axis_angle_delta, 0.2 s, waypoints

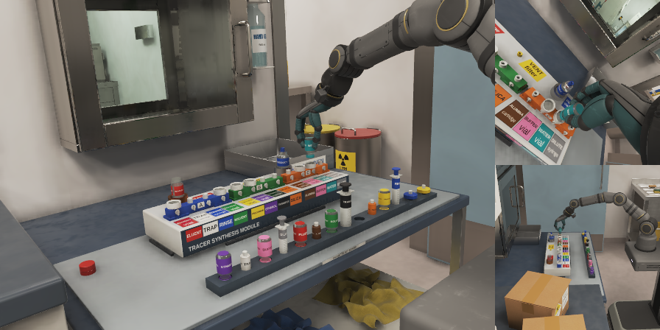R 649 -173 929, 0 0 -100, 100 0 0, 16, tips 13 25 104, 20 54 105, 5 54 106. Base. Camera -69 567 1145, 77 -59 -25, -62 -78 -7

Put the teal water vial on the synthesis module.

position: 0.5 -0.1 -0.7; rotation: -0.47 -0.63 -0.62 0.6; gripper: 0.2; thumb: 0.0 1.3 -0.3; index: -0.1 -0.5 -0.1; middle: 0.0 -0.9 -0.4
base: 0.0 0.0 0.0
